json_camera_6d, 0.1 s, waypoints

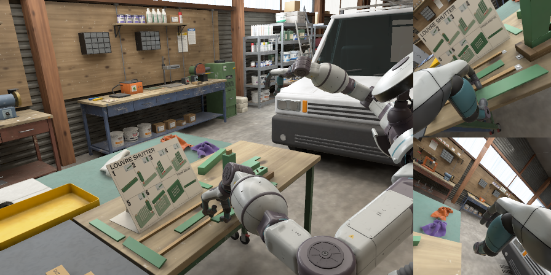R 384 -288 1807, -21 72 67, -50 -66 56, 57, tips 22 19 153, 29 96 155, 6 97 155. L 35 318 1186, 5 95 31, 80 14 -58, 17, tips 25 -30 135, 26 -81 136, 9 -54 84. Base. Camera 708, -6 -95 -30
{"right": {"position": [0.384, -0.288, 1.807], "rotation": [-0.844, 0.215, -0.492, -0.496, -0.664, 0.560], "gripper": 0.057, "thumb": [0.022, 0.019, 0.153], "index": [0.029, 0.096, 0.155], "middle": [0.006, 0.097, 0.155]}, "left": {"position": [0.035, 0.318, 1.186], "rotation": [0.592, -0.275, 0.758, 0.805, 0.144, -0.576], "gripper": 0.017, "thumb": [0.025, -0.030, 0.135], "index": [0.026, -0.081, 0.136], "middle": [0.009, -0.054, 0.084]}, "base": [0.000, 0.000, 0.000]}

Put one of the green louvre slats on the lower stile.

{"right": {"position": [0.384, -0.289, 1.808], "rotation": [-0.837, 0.224, -0.500, -0.508, -0.658, 0.556], "gripper": 0.057, "thumb": [0.022, 0.019, 0.153], "index": [0.029, 0.096, 0.155], "middle": [0.006, 0.096, 0.155]}, "left": {"position": [0.041, 0.268, 1.189], "rotation": [0.591, -0.277, 0.758, 0.804, 0.127, -0.581], "gripper": 0.003, "thumb": [0.025, -0.040, 0.130], "index": [0.028, -0.067, 0.130], "middle": [0.009, -0.054, 0.081]}, "base": [0.000, 0.000, 0.000]}
